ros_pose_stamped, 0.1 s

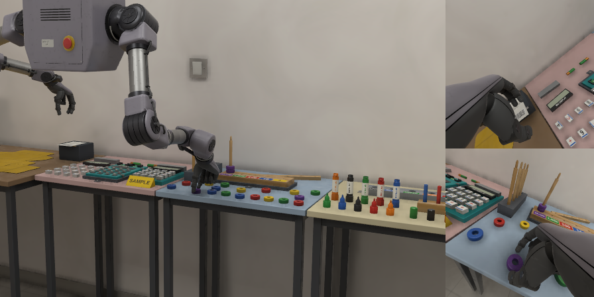R 311 -280 20, -6 29 -96, 100 5 -5, 23, tips 15 20 124, 23 73 125, 5 44 74, -11 40 66, -27 38 60. L 439 462 243, 0 0 -100, -100 0 0, 48, tips 15 -15 124, 23 -78 125, 5 -78 125, -11 -40 66, -27 -38 59. Base. Camera -1507 -1339 526, 87 46 -17, 47 -88 1
right_pose: {position: {x: 0.3110, y: -0.2803, z: 0.0203}, orientation: {x: -0.684, y: -0.715, z: -0.085, w: 0.122}}
right_gripper: {position: 0.0234}
right_thumb: {thumb_x: 0.0154, thumb_y: 0.0201, thumb_z: 0.1240}
right_index: {index_x: 0.0229, index_y: 0.0733, index_z: 0.1250}
right_middle: {middle_x: 0.0050, middle_y: 0.0435, middle_z: 0.0738}
right_ring: {ring_x: -0.0113, ring_y: 0.0400, ring_z: 0.0656}
right_little: {little_x: -0.0270, little_y: 0.0376, little_z: 0.0595}
left_pose: {position: {x: 0.4389, y: 0.4621, z: 0.2433}, orientation: {x: 0.706, y: -0.708, z: 0.000, w: 0.001}}
left_gripper: {position: 0.0481}
left_thumb: {thumb_x: 0.0147, thumb_y: -0.0148, thumb_z: 0.1241}
left_index: {index_x: 0.0233, index_y: -0.0779, index_z: 0.1250}
left_middle: {middle_x: 0.0050, middle_y: -0.0780, middle_z: 0.1250}
left_ring: {ring_x: -0.0113, ring_y: -0.0403, ring_z: 0.0659}
left_little: {little_x: -0.0271, little_y: -0.0379, little_z: 0.0592}
base: {forward: 0.0000, left: 0.0000, turn_left: 0.000}

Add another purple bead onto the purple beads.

right_pose: {position: {x: 0.3110, y: -0.2803, z: 0.0133}, orientation: {x: -0.684, y: -0.714, z: -0.085, w: 0.122}}
right_gripper: {position: 0.0196}
right_thumb: {thumb_x: 0.0152, thumb_y: 0.0225, thumb_z: 0.1244}
right_index: {index_x: 0.0229, index_y: 0.0703, index_z: 0.1250}
right_middle: {middle_x: 0.0050, middle_y: 0.0443, middle_z: 0.0743}
right_ring: {ring_x: -0.0113, ring_y: 0.0408, ring_z: 0.0661}
right_little: {little_x: -0.0275, little_y: 0.0382, little_z: 0.0592}
left_pose: {position: {x: 0.4390, y: 0.4621, z: 0.2434}, orientation: {x: 0.706, y: -0.708, z: 0.000, w: 0.001}}
left_gripper: {position: 0.0480}
left_thumb: {thumb_x: 0.0150, thumb_y: -0.0146, thumb_z: 0.1240}
left_middle: {middle_x: 0.0050, middle_y: -0.0778, middle_z: 0.1251}
left_ring: {ring_x: -0.0114, ring_y: -0.0403, ring_z: 0.0660}
left_little: {little_x: -0.0272, little_y: -0.0378, little_z: 0.0593}
base: {forward: 0.0001, left: 0.0000, turn_left: 0.000}
